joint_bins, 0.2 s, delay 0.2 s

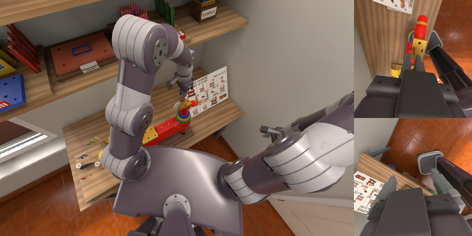R joints 46 16 22 125 0 16 46, 258 -394 398, 0 -1 -100, -100 3 0, 94. L joints -19 37 -12 112 0 42 -31, 444 52 470, 1 0 -100, -77 -64 0, 13. Torso joints 952. Base. Camera 6 8 1048, 45 8 -89, 17 -99 0

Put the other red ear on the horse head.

128 129 128 127 128 128 128 255 148 118 136 149 128 109 108 36 128 128 128 128
